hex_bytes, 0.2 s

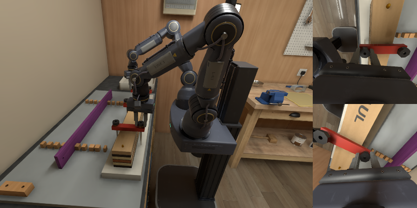R -149 404 1006, 0 100 0, -86 0 -52, 31. L -53 404 561, 0 100 0, -99 0 13, 29. Base. Camera 590, 2 47 88, 100 -4 0

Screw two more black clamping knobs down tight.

8008008007FC7FFDABFE38008008007FE7FEDC5FED800800800
